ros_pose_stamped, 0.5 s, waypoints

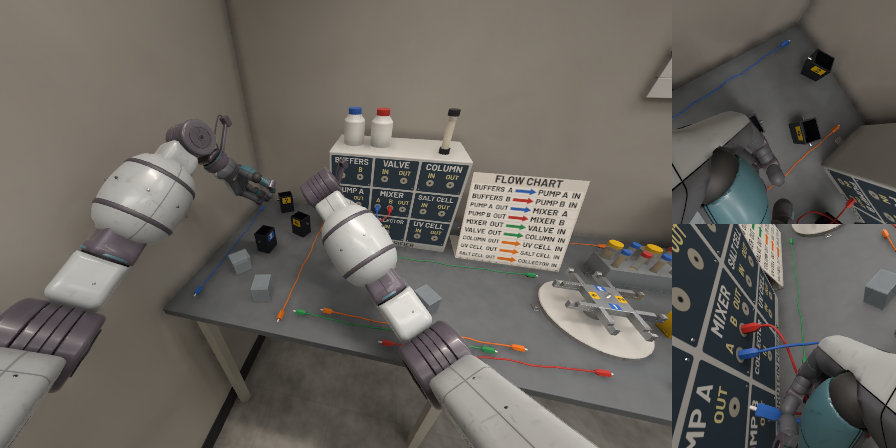R 917 -103 945, 78 4 -62, -37 -78 -51, 0, tips 25 49 133, 28 66 135, 9 54 89. L 890 135 1056, -6 -88 -47, -50 -38 78, 7, tips 24 -39 134, 26 -78 135, 8 -55 92. Base. Camera 222 -6 1414, 81 -6 -58, -7 -100 0
right_pose: {position: {x: 0.9175, y: -0.1030, z: 0.9448}, orientation: {x: -0.852, y: 0.293, z: -0.404, w: 0.160}}
right_gripper: {position: 0.0000}
right_thumb: {thumb_x: 0.0245, thumb_y: 0.0488, thumb_z: 0.1333}
right_index: {index_x: 0.0277, index_y: 0.0657, index_z: 0.1351}
right_middle: {middle_x: 0.0089, middle_y: 0.0542, middle_z: 0.0886}
left_pose: {position: {x: 0.8899, y: 0.1349, z: 1.0558}, orientation: {x: 0.825, y: -0.236, z: 0.108, w: 0.502}}
left_gripper: {position: 0.0072}
left_thumb: {thumb_x: 0.0244, thumb_y: -0.0387, thumb_z: 0.1335}
left_index: {index_x: 0.0264, index_y: -0.0781, index_z: 0.1350}
left_middle: {middle_x: 0.0081, middle_y: -0.0545, middle_z: 0.0924}
base: {forward: 0.0000, left: 0.0000, turn_left: 0.000}

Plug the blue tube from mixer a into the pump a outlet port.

right_pose: {position: {x: 0.9248, y: -0.1054, z: 0.9453}, orientation: {x: -0.852, y: 0.292, z: -0.405, w: 0.161}}
right_thumb: {thumb_x: 0.0245, thumb_y: 0.0527, thumb_z: 0.1312}
right_index: {index_x: 0.0280, index_y: 0.0628, index_z: 0.1334}
right_middle: {middle_x: 0.0089, middle_y: 0.0543, middle_z: 0.0881}
left_pose: {position: {x: 0.8897, y: 0.1349, z: 1.0558}, orientation: {x: 0.825, y: -0.236, z: 0.108, w: 0.502}}
left_gripper: {position: 0.0071}
left_thumb: {thumb_x: 0.0245, thumb_y: -0.0384, thumb_z: 0.1334}
left_index: {index_x: 0.0264, index_y: -0.0778, index_z: 0.1349}
left_middle: {middle_x: 0.0086, middle_y: -0.0538, middle_z: 0.0920}
